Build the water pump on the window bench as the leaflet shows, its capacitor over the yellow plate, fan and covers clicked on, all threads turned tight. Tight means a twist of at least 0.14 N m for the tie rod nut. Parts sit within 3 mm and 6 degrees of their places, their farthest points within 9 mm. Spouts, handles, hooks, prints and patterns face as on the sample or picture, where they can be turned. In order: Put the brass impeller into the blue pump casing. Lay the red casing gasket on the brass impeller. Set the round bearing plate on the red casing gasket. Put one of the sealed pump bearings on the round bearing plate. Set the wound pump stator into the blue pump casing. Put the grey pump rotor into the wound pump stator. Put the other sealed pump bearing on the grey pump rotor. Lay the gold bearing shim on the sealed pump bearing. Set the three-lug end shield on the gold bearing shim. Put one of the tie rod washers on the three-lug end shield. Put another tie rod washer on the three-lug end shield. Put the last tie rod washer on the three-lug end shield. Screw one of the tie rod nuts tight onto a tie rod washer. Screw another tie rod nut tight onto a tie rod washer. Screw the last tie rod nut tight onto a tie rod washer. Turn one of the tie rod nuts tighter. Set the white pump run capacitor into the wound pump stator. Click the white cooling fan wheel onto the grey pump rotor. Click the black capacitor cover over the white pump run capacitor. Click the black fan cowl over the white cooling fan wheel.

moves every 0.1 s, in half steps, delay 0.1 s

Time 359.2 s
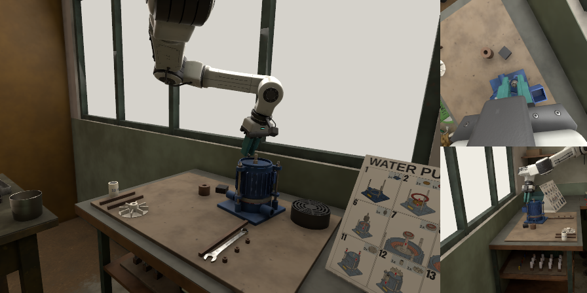C511 R526548465479593530584501555018e458477460

R500500497492500496500
R500500500492500496500
R500502500492498496500
R502502499492498496500
R502500499492500496500
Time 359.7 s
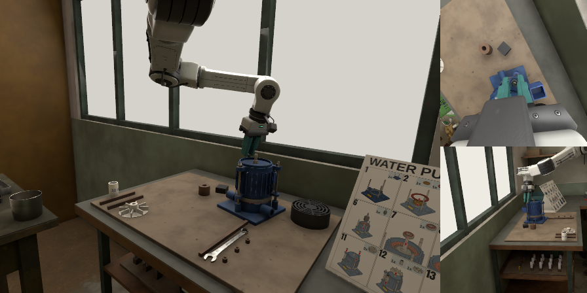C511 R526549465482596523583502556018e455479459

R499500498492500496500
R499500498494500495500e488498497
R502500499492500493500
R502500499491500494500
R500502500492500496500
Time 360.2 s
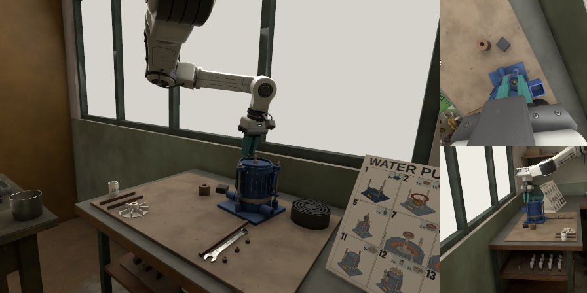C511 R526549465487598516583502555018e452479457

R500502497492500496500
R500500497492500496500
R502500499492500496500
R500500500492500496500
R500500500492500496500
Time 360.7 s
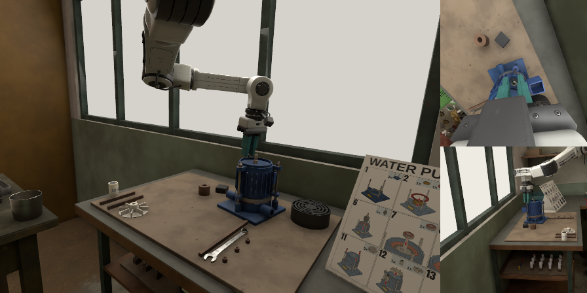C511 R527549464491599508583503555018e450481456

R499500498492500496500
R500500497492500496500
R502500499492500496500
R502500499491500494500
R500500500491500494500
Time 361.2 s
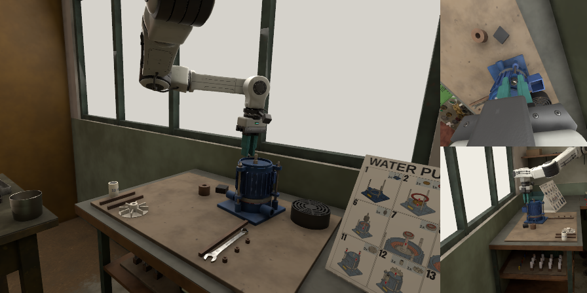C511 R527549464494600501584504555018e448483455

R499500498492498496500
R500500500492498496500
R502500499492500496500
R500500497492500496500
R500500497492500496500
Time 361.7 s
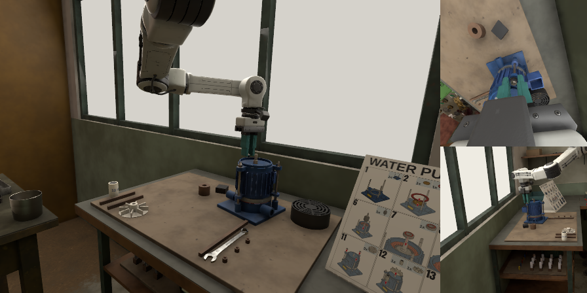C511 R527549464499600493583505555018e446485453

R502500499492500496500
R500500500492500496500
R499500498492500496500
R499500498494500495500e495502496
R502504499495500496500e497500500
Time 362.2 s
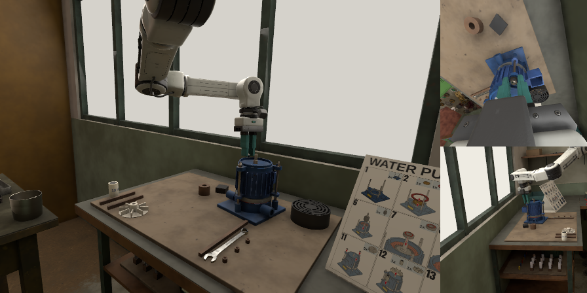C511 R527549464503599486584506555018e445487452

hold
R500504500
hold
R500500500
hold
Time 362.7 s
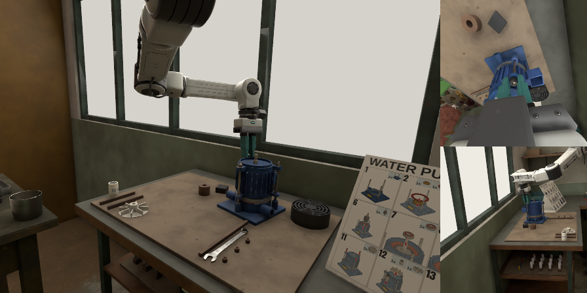C511 R527550464504599484584506555018e445487452

R500498500500500500482
hold
hold
hold
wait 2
R500500500499504498500
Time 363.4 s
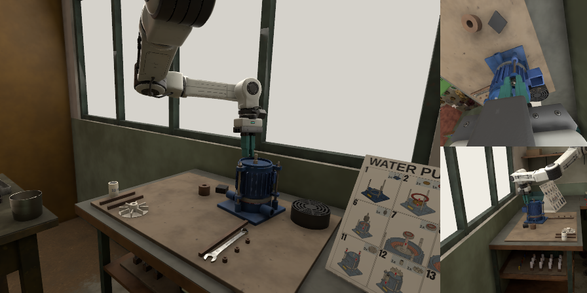C511 R527550464504599484584506554012e445487452

R500500500501532494500
R500500500503562490500
R502500499502584486500e502486506
R502500499503596483500
R500500500504600482500
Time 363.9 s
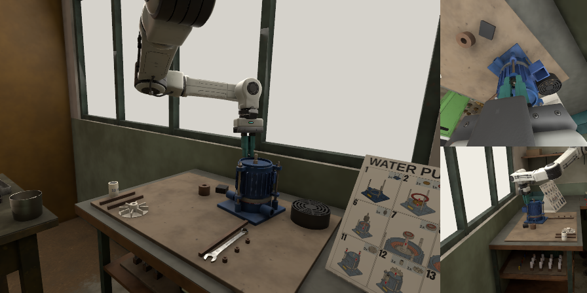C511 R527550464503598483600498509011e446484453

R500500500506602481500e496484505
R500500500503602480500
R500498500503602480500
R500500500503602480500e497488502
R500500500504602482500
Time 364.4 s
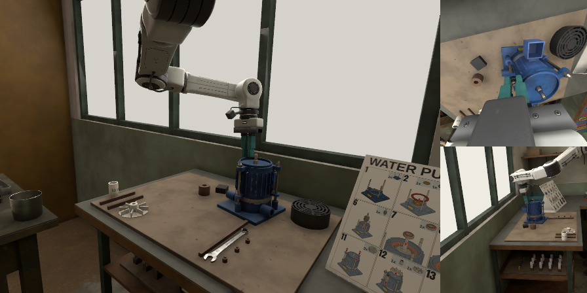C511 R527550464503599484564486425012e446480455

R500500500503602480500
R500500500503602480500e497490502
R500500500503602480500
R500500500503602483500
R498500501503602483500e502490503
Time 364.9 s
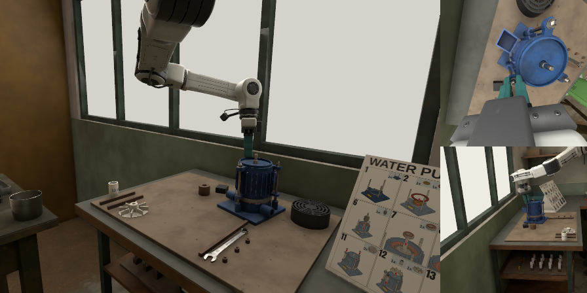C511 R527550463504599484474485405012e445478455

R498500501505602484500
R498500501505602484500
R498500501505602484500e501488504
R500500503505602484500
R500498503504602482500
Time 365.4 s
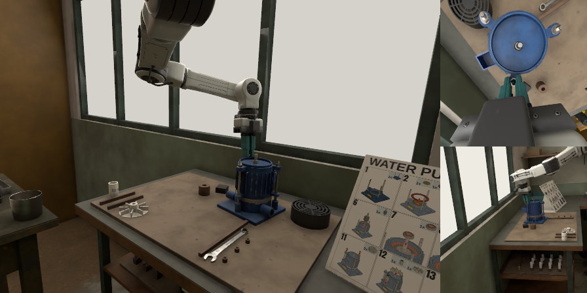C511 R527550463503599483406497466012e446475456

R501498502504602482500e500490503
R501498502506602481500
R501498502505602479500
R501498502505600479500e494492499
R501500502504594482500
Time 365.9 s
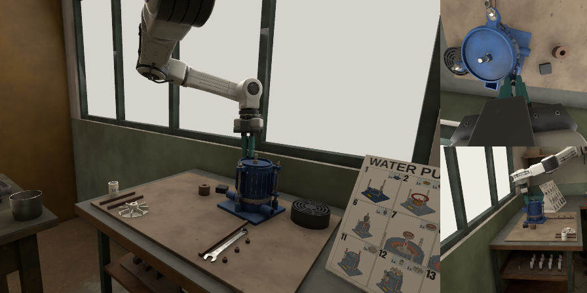C511 R527550463503598483417512555012e446473457

R501500502504578485500
R501500502503546490500
R500500500501516494500
hold
hold
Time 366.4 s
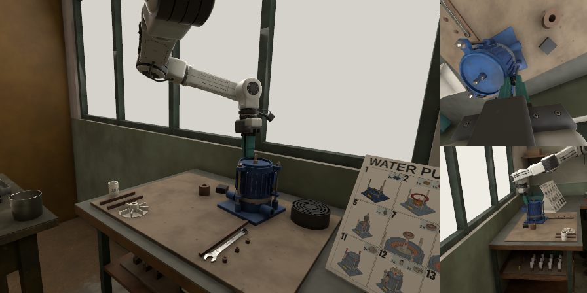C511 R527550463503599484452516587012e446473457

R500500500499500498510
R500500500499500498506
hold
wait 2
R502498499
R502498499500484503500
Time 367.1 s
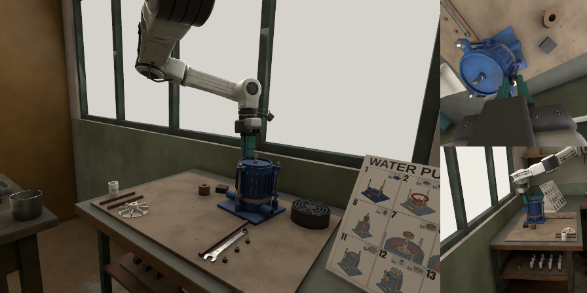C511 R527550464504599484452516586018e446473457

R502498499499452508500e501498502
R500500500497424512500
R500500500496408515500
R500498500496400515500e499502498
R500498500496398518500
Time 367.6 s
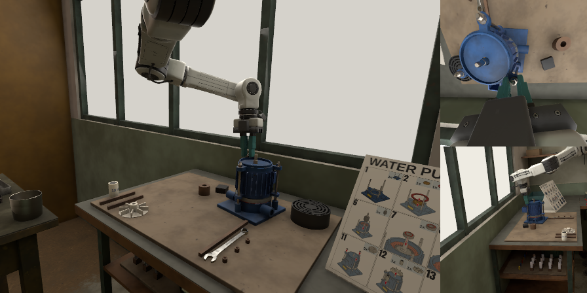C511 R527550464504599484407510536018e446474457

R499498498496398518500
R502500499496398518500e499506498
R499500498496398518500
R500500500496396518500
R500498500497396517500e498508497
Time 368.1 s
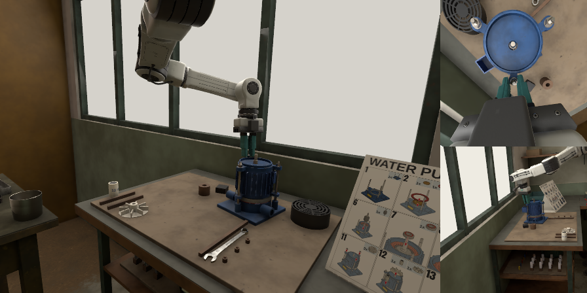C511 R527550463503599483417493445018e446476456

R500498500497398517500
R500498500496398518500e499504498
R500500500496396518500
R500500500496398518500
R499500498496398515500e496510495
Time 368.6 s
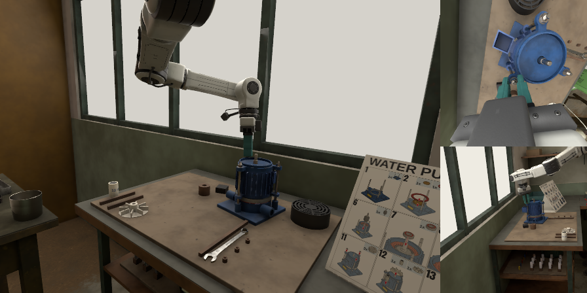C511 R527550464503599483499483401018e446479455

R500498500497396517500
R500500500496396518500
R500500500495398516500e499512496
R499500498495398516500
R500498500496398518500
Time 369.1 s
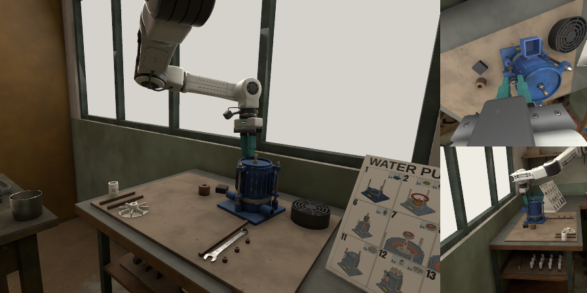C511 R527550464504598483582487444018e445482454

R500500500496396518500e502512496
R500502500496396518500
R499500498497398517500
R500500500497398517500e501514494
R500500500496398518500
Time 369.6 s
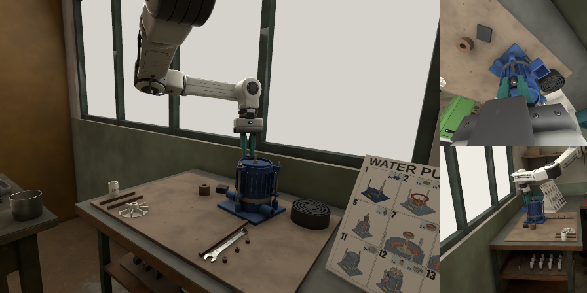C511 R527550464504599484594502535018e445486452

R502500499495402516500e501514494
R502500499498412514500
R500500500498438511500
R499500498498470504500
hold
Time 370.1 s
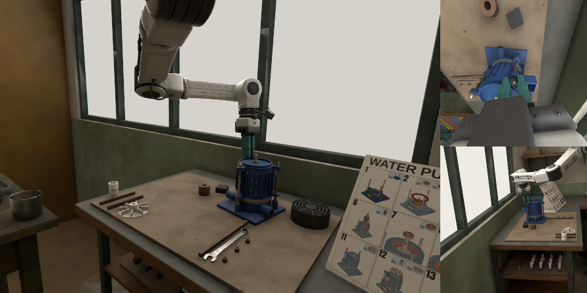C511 R527550464504599483552512584018e445489451

hold
hold
R500500500500502500482
hold
hold
hold
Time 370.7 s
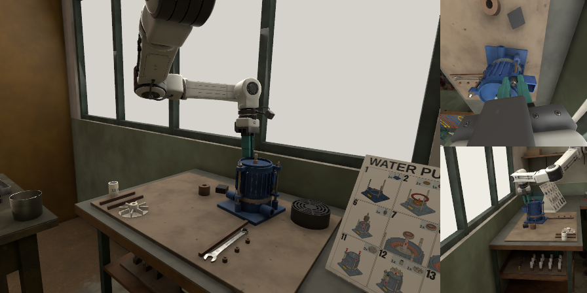C511 R527550463504598483553512584018e445489451

hold
hold
hold
hold
R500500500502516499500
R500500500502546493500e500486507
